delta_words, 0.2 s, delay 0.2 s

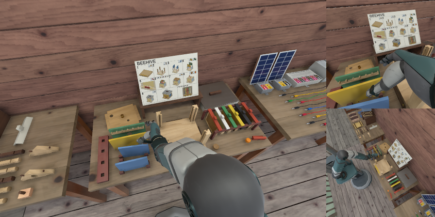R -103 661 353, -68 69 26, 35 0 94, 90, tips 15 -6 124, 21 99 126, 4 99 125. Base. Head 70 53. Camera 873, 0 79 61, 100 0 0

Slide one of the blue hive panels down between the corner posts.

R right 0 close 1t500500500i500500500m500500500 B608512636
